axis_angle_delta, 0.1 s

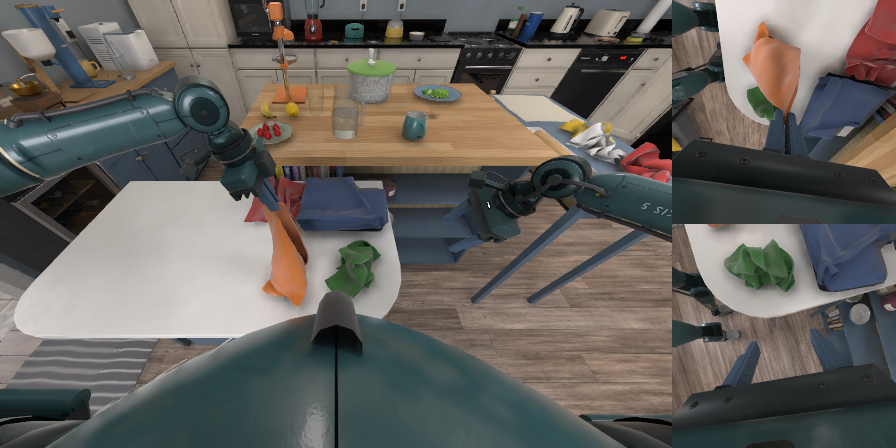R 436 -270 997, 18 41 -89, 98 -7 17, 70. L 450 132 1075, 7 -26 -96, 100 1 7, 5. Base. Head 0 49. Camera 107 0 1401, 66 0 -75, 0 -100 0

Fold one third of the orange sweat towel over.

right position: 0.0 0.0 0.0
left position: -0.3 -0.3 3.7; rotation: -0.98 -0.19 0.08 4.1; gripper: 0.7
base: 0.0 0.0 0.0
